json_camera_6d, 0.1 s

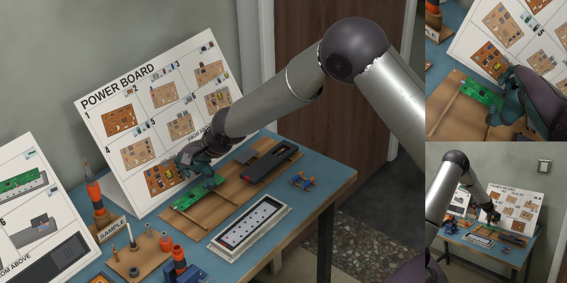R -36 96 1307, 9 79 60, -70 -38 61, 27, tips 16 18 107, 16 76 108, 6 43 74, -10 40 66, -22 39 60. Camera 903, -9 -79 -60
{"arm": {"position": [-0.036, 0.096, 1.307], "rotation": [-0.709, 0.478, -0.519, -0.699, -0.380, 0.605], "gripper": 0.027, "thumb": [0.016, 0.018, 0.107], "index": [0.016, 0.076, 0.108], "middle": [0.006, 0.043, 0.074], "ring": [-0.010, 0.040, 0.066], "little": [-0.022, 0.039, 0.060]}}

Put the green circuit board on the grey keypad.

{"arm": {"position": [-0.035, 0.108, 1.315], "rotation": [-0.715, 0.475, -0.513, -0.693, -0.383, 0.611], "gripper": 0.027, "thumb": [0.016, 0.018, 0.107], "index": [0.016, 0.075, 0.108], "middle": [0.006, 0.044, 0.074], "ring": [-0.010, 0.040, 0.066], "little": [-0.022, 0.039, 0.060]}}
